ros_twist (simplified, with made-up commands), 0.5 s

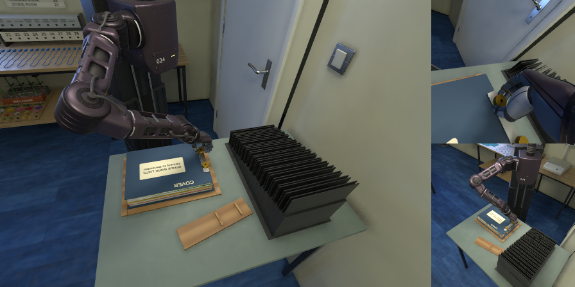R 353 -81 81, 0 0 -100, 16 99 0, 19, tips 13 25 104, 18 57 105, 3 56 105, -11 50 102, -24 52 92. Base. Camera 703 -518 660, -39 61 -70, 81 59 6

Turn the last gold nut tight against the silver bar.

twist: {linear: {x: 0.000, y: 0.002, z: 0.000}, angular: {x: 0.01, y: 0.00, z: -0.36}}
gripper: {position: 0.003}
thumb: {thumb_x: 0.003, thumb_y: 0.015, thumb_z: -0.008}
index: {index_x: -0.002, index_y: -0.009, index_z: -0.004}
middle: {middle_x: 0.000, middle_y: -0.005, middle_z: -0.002}
ring: {ring_x: 0.000, ring_y: 0.000, ring_z: 0.000}
little: {little_x: 0.000, little_y: 0.000, little_z: 0.000}
cmd_vel: {linear: {x: 0.000, y: 0.000}, angular: {z: 0.000}}
